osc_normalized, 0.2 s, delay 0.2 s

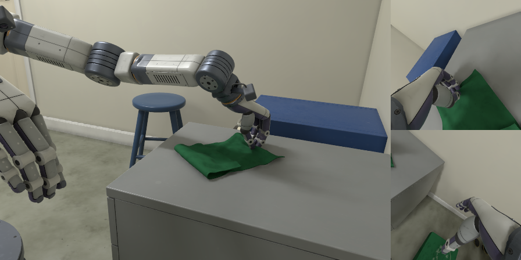R 584 -115 748, 0 0 -100, 100 0 0, 96, tips 15 -12 123, 21 106 124, 4 106 125, -13 107 122, -28 104 102. L 769 391 614, 3 2 -100, -63 -77 -4, 0, tips 16 -44 121, 20 -57 124, 5 -56 124, -12 -54 122, -28 -56 109. Camera 910 -352 942, -35 86 -37, 92 38 2

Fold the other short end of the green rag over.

[0.000, 0.001, 0.000, 0.000, 0.000, 0.000, -1.00, 0.000, 0.000, 0.000, 0.000, 0.000, 0.000, 0.000, 0.000, 0.000, 0.000, 0.000, 0.000, 0.000, 0.000, 0.000, -0.078, -0.086, 0.136, 0.089, -0.053, 0.001, 1.00, 0.000, 0.000, 0.000, 0.000, 0.000, 0.000, 0.000, 0.000, 0.000, 0.000, 0.006, 0.000, 0.000, 0.000, 0.000]
